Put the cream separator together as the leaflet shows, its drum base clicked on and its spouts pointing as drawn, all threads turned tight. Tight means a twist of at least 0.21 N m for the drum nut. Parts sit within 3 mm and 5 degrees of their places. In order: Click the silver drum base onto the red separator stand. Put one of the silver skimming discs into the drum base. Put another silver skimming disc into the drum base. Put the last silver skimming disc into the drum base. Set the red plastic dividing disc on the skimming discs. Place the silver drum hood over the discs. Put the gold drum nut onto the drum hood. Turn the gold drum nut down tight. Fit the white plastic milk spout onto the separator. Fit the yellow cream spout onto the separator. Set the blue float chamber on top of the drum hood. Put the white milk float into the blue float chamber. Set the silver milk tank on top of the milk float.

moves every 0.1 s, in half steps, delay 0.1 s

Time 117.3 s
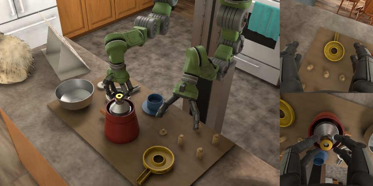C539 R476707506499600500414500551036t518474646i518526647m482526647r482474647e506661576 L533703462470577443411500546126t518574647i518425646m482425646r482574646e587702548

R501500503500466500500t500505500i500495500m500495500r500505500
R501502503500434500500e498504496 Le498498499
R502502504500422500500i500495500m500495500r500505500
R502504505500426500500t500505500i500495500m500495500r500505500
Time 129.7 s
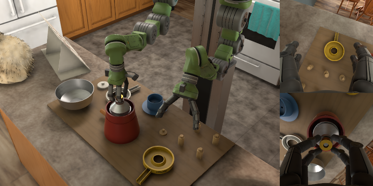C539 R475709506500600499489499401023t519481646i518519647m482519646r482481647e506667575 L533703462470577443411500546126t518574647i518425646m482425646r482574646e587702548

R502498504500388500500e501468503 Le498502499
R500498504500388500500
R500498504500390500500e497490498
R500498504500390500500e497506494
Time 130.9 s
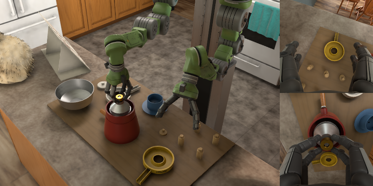C539 R476709506500600501564499577023t519481647i518519647m482519646r482481647e506662575 L533703462470577443411500546126t518574647i518425646m482425646r482574646e587702547

R500498504498388499500e500500500
R500498504498388499500e500500500
R500498504500388500500e501502498
R502498504500388500500e501502498
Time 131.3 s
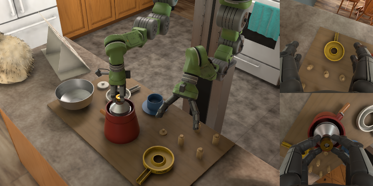C539 R475709506500600501485499599023t519481647i518519647m482519646r482481647e506662575 L533703462470577443411500546126t518574647i518425646m482425646r482574646e587702547

R501498503500388500500e501500498
R501498503500388500500e500500500
R500498504500388500500t500505500i500495500m500496500r500505500e500502500
R500498504498388499500t500506500m500495500
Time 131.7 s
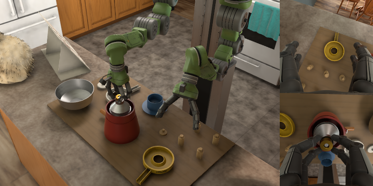C539 R476708506499600500422499562023t519481647i518519647m482519646r482481647e506662575 L533703462470577443411500546126t518574647i518425646m482425646r482574646e587702547

R500498504498406499500t500506500i500495500r500506500e498500499 Le499498497
R502496505500450500500t500506500i500495500m500495500r500506500
R502498504500484500500t500506500i500495500m500495500r500500499
R501498503t500501499i500495500m500495500
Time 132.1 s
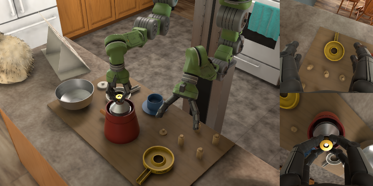C539 R476708506500600500401500513010t519488647i518513647m482514647r482486647e506662576 L533703462470577443411500546126t518574647i518425646m482425646r482574646e587702547

Rt500502499i500499499m500499499r500502499
R500498504500520500500t500506497i500492497m500492497r500511497
R501498503500564500500t499512495i500487493m500486493r500517494
R501498503500598500500i500487494r500516494
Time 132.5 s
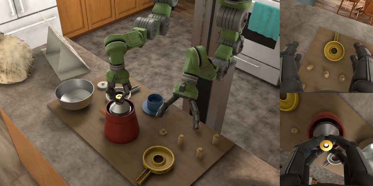C539 R476708506500600500406500533002t519491646i518509646m482512646r482489646e506663575 L533703462470577443411500546126t518574647i518425646m482425646r482574646e587702548

R500498504500612500500t499510495i500486493m500485493r500516493
R500498504500614500500t499511495i500485493m500484493r500517492
R501498503499614502500t499512494i500483492m500482492r500519491e498510495
R501496503499612502500
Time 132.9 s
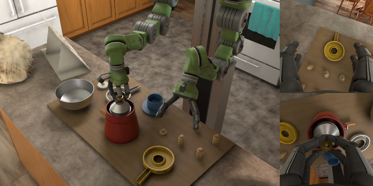C539 R476709506500600500463500593000t519493645i518509645m482511646r482490646e506667574 L533703462470577443411500546126t518574647i518425646m482425646r482574646e587702548

R500496504500612500500e496500495
R500496504500614500500e495494497
R501496503500614500500e497494498
R501496503500614500500e498498496
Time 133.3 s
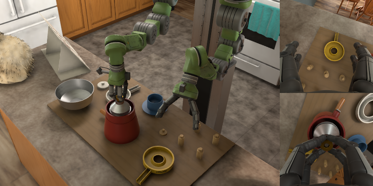C539 R476709506500600501546499589000t519493645i518509646m482511646r482491646e505668574 L533703462470577443411500546126t518574647i518425646m482425646r482574646e587702548

R501496503500614500500e498498496
R501496503500614500500e498498499
R501496503500614500500e497496498
R501496503500614500500e499498497
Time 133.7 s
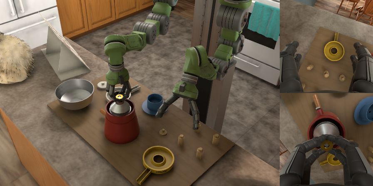C539 R476709506501600500594499533000t519493645i518509646m482511646r482491646e505668574 L533703462470577443411500546126t518574647i518425646m482425646r482574646e587702548

R501496503500614500500e499498497
R501496503500612500500e499498497
R501496503502614501500e499496497
R501496503500604500500
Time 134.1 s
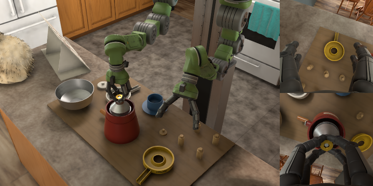C539 R476709506501600500580500441000t519493645i518509646m482510646r482491646e505668574 L533703462470577443411500546126t518574647i518425646m482425646r482574646e587702548

R499496502500580500500e498498499 Le498502499
R499496502500560500500
R499496502500552500500e499498497
R499496502500552500500e498496499
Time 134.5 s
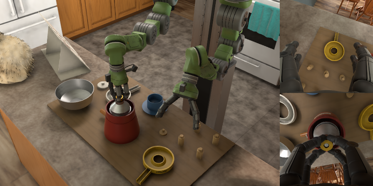C539 R476709506501600500545500411000t519493645i518509646m482510646r482491646e505668574 L534703462470577443411500546126t518574647i518425646m482425646r482574646e587702548

R499496502500552500500
R499496502499550502500
R499496502499550502500
R499496502500550500500
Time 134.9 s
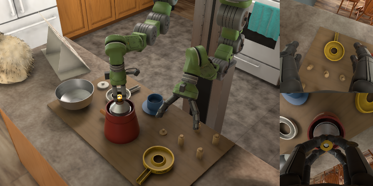C539 R476709506500600500508500400000t519493645i518509645m482510645r482490646e505669574 L533703462470577443411500546126t518574647i518425646m482425646r482574646e587702548

R499496502500550500500
R498496503500552500500
R498496503500552500500
R498496503500550500500
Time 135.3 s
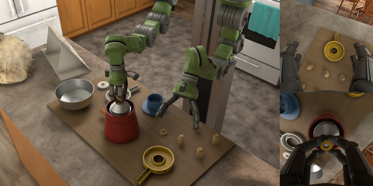C539 R476709506500600500469500405000t519493645i518509645m482510645r482490646e505671573 L533703462470577443411500546126t518574647i518425646m482425646r482574646e587702548

R500496504497550501500
R498496503497552501500
R498496503500552500500
R498496503500550500500
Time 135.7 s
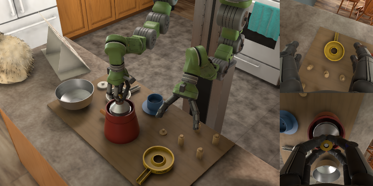C539 R476709506500600500431500427000t519493645i518509645m482510645r482490646e505674573 L533703462470577443411500546126t518574647i518425646m482425646r482574646e587702548

R499496502500550500500
R500496504500552500500
R500496504500552500500
R498496503500542500500
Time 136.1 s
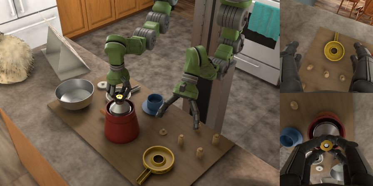C539 R476709506500600500409500459000t519493645i518508645m482510645r482490646e505674572 L533703462470577443411500546126t518574647i518425646m482425646r482574646e587702548

R500496504499522502500
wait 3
Rt499507496i500488494m500488494r500514493
Rt499498499i500499498m500498498r500503498
Rt499490501i500509501m500507501r500493501
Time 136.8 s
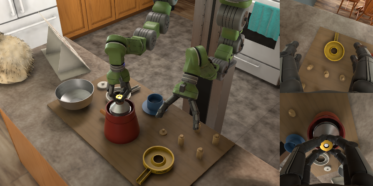C539 R476709506499600500405499468000t519492645i518508645m482510646r482490646e505675572 L533703462470577443411500546126t518574647i518425646m482425646r482574646e587702548

Rt499489501i500511501m500509501r500491500
Rt499490502i500511502m500510502r500491501
Rt500494501i500506501r500493500
Rt500499500i500502500m500502500r500498500
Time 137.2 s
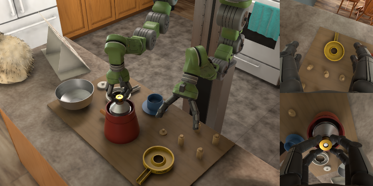C539 R475709506499600500405499468020t518481646i518518646m482517646r482482646e505674572 L533703462470577443411500546126t518574647i518425646m482425646r482574646e587702548

Rr500501500
Ri500499500
Rt500501500
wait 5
R502496505
hold
